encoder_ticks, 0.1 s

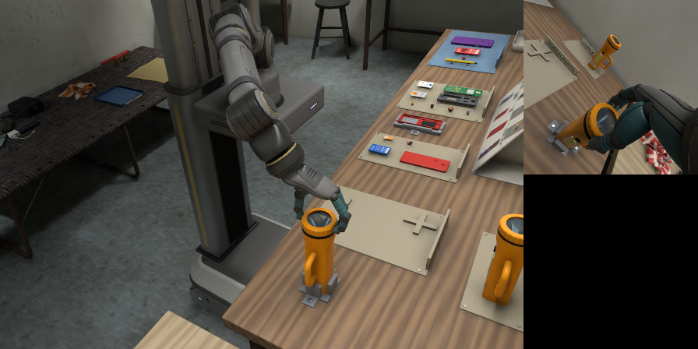R joints 64 56 25 50 13 58 -65, 492 -404 956, 0 0 -100, 99 12 0, 57, tips 13 3 104, 20 73 106, 6 72 105. Torso joints 534. Camera 766 -883 1460, -51 63 -59, 81 58 -8
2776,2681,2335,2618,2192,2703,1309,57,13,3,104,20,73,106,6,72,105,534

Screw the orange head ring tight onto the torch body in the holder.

2708,2540,2216,2833,2188,2470,1620,39,13,21,103,20,66,106,6,65,104,534
